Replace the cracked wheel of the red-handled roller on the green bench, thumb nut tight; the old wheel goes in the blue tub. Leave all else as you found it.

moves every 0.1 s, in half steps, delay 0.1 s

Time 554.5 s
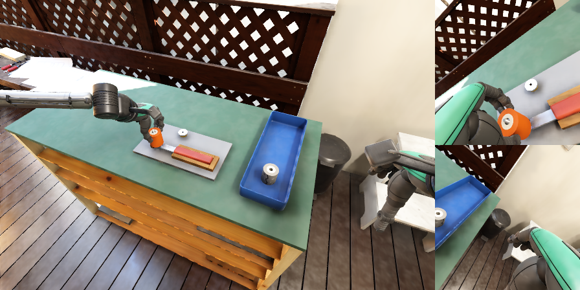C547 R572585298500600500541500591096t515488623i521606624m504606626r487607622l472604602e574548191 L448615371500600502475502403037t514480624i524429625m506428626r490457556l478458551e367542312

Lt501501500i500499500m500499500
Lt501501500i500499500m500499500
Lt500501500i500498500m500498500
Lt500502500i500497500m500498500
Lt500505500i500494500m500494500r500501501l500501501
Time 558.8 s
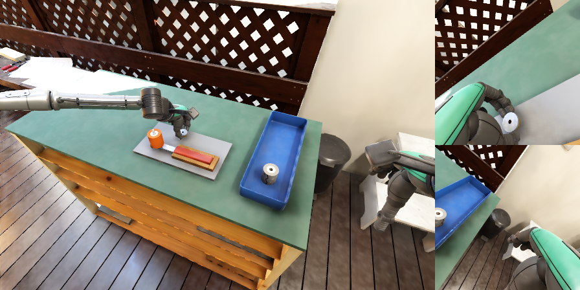C547 R572585298500600500541500591096t515488623i521606624m504606626r487607622l472604602e574548191 L468625384500600502475502403027t515475624i524433626m506433626r490460566l479461560e389551321

Lt500497499i500501499m500501499l500500499
Lt501492498i499502499m500501499r500500498l500500498
Lt501488498m500502499r500500497l501500497
Lt501490498i499503499m500503499r500500497
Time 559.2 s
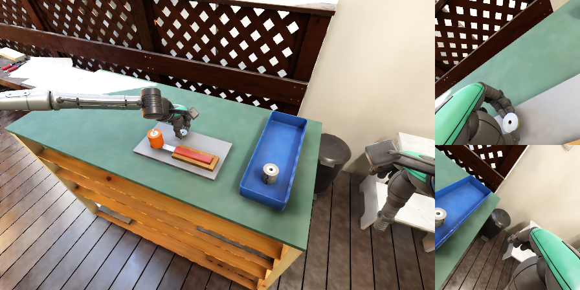C547 R572585298500600500541500591096t515488623i521606624m504606626r487607622l472604602e574548191 L468625384500600502475502403026t515474624i523433625m506433625r490460564l479461558e389551321

Li500505499m500505498r500500497l501499497
Li500506499r500500497
Lr500500497l500500498
Lr500500497l500500498
L500496500
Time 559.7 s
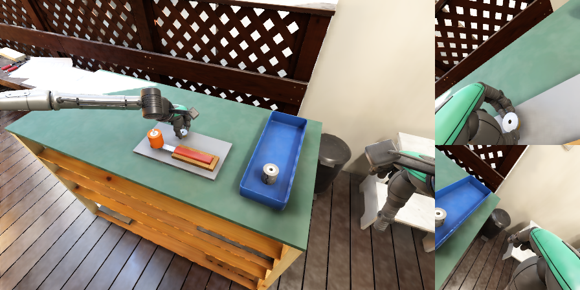C547 R572585298500600500541500591096t515488623i521606624m504606626r487607622l472604602e574548191 L468625384500600502475502403025t515474624i524434625m506433625r490460560l479460555e389551321

L500478500r500499497l500499498
L500456500
L494428496
L481408490r500499499l500499498e466462495
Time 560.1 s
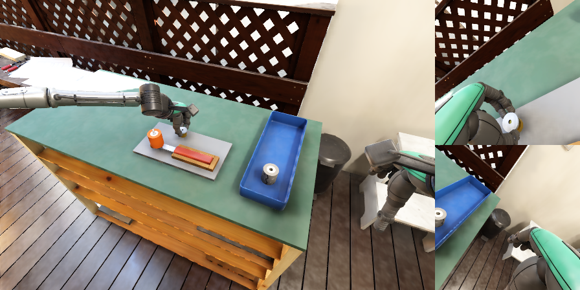C547 R572585298500600500541500591096t515488623i521606624m504606626r487607622l472604602e574548191 L468620383500600502475502403025t515474624i524434625m506434625r490459558l479459553e387548321

L461408476e446458485
L442422463
L427450456m500504499r499499499
L424472455
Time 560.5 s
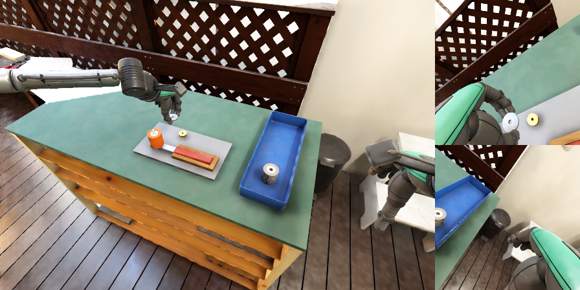C547 R572585298500600500541500591096t515488623i521606624m504606626r487607622l472604602e574548191 L459602378501600502475502403025t515474624i524434625m506434625r490458557l478458551e373541316

L440490462
L461498474
L480502486
hold
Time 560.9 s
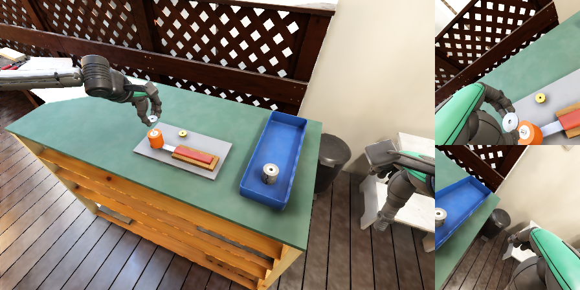C547 R572585298500600500541500591096t515488623i521606624m504606626r487607622l472604602e574548191 L448600371501600502475502403025t515474624i524434625m506433625r490458556l478458551e364539310

hold
hold
L500514500
L502530499
